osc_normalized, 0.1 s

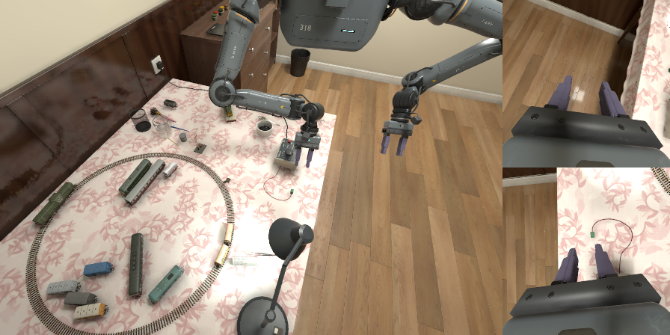R 304 3 145, 49 -1 -87, -3 -100 -1, 34. L 203 361 173, 64 -1 -77, 0 -100 0, 52. Base. Camera 922 -115 871, -61 -9 -79, -17 99 1

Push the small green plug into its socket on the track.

[0.047, -0.010, -0.022, 0.001, 0.078, -0.008, 0.29, 0.000, 0.000, 0.000, 0.000, 0.000, 0.000, -0.10, 0.000, 0.000, 0.000]
